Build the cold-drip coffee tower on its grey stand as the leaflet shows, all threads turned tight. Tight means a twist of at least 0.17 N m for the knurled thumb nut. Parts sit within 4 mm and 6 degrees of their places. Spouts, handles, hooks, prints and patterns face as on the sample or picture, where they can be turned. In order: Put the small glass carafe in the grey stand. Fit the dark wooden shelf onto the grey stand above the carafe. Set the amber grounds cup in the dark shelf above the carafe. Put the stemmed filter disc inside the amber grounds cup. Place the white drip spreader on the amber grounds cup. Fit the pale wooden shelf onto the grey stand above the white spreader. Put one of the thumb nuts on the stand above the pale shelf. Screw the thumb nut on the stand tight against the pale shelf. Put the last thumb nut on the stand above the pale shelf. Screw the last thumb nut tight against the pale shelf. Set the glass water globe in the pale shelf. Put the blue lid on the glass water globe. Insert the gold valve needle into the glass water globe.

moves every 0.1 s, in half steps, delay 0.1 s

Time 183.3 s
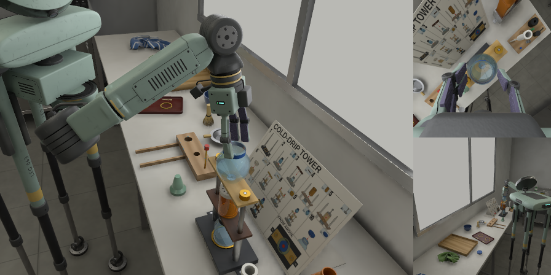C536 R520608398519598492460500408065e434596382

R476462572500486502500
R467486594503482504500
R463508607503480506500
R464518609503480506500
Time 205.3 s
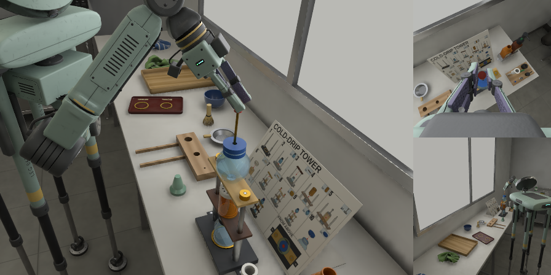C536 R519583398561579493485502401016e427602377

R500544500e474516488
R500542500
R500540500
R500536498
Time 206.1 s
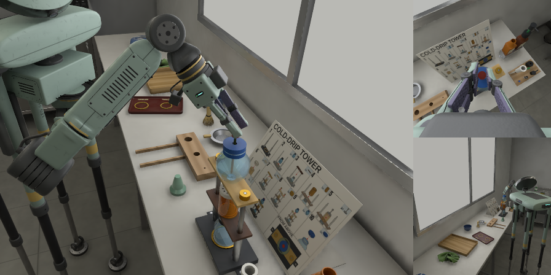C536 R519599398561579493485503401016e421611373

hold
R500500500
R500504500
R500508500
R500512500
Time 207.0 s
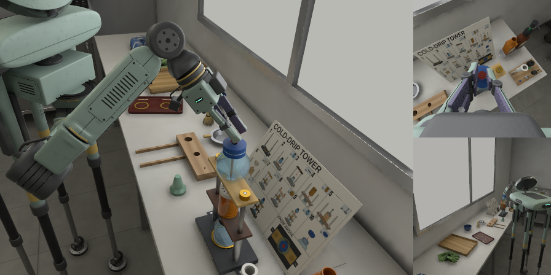C536 R519602398561579493485503401016e420613372

hold
hold
R500500500
R500500500500500502512
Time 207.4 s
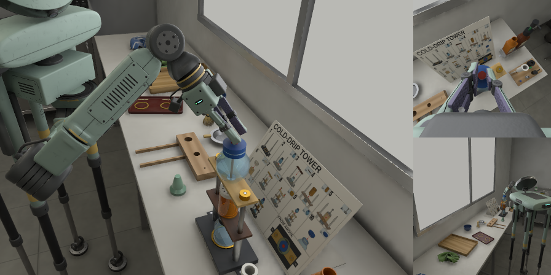C536 R519603398561579493485503401016e419613372

hold
hold
hold
R500498500
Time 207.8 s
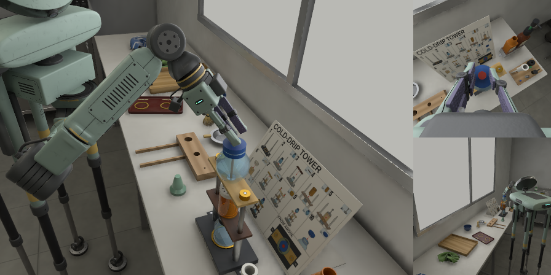C536 R519603398560579493485503401028e420613372

R500488500
R500472500
R500450500498500500500
R500430500
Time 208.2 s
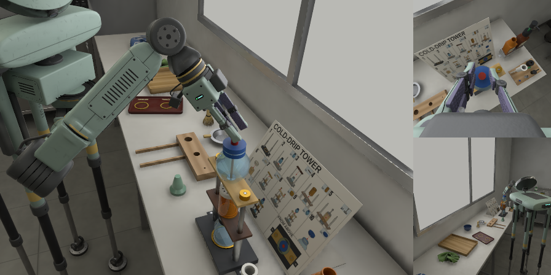C536 R519599398560580493485503401028e420611373

R500422502
R500426500498500500500
R502440500
R500454500498500498500
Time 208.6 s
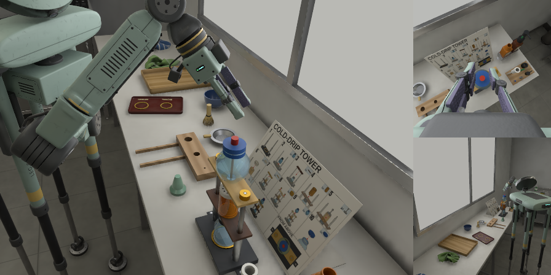C536 R519584398560580492485501401028e423601377

R500470500498500498500
R500482498
R500492500
hold
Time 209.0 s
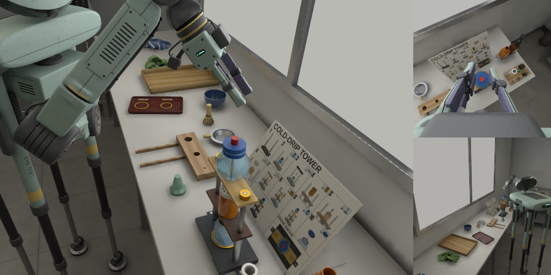C536 R519578398560579491485500401028e425596380

hold
hold
hold
hold
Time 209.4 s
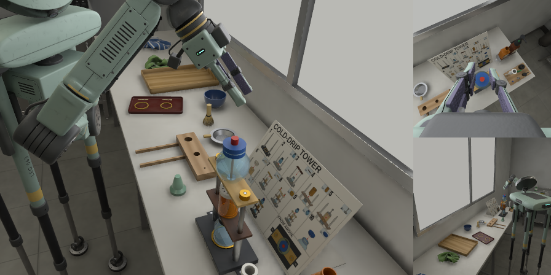C536 R519578398560579491485500401028e425595380

hold
hold
hold
hold
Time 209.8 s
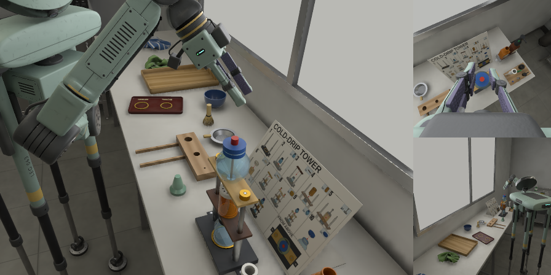C536 R519578398560579491485500401028e425595380

done
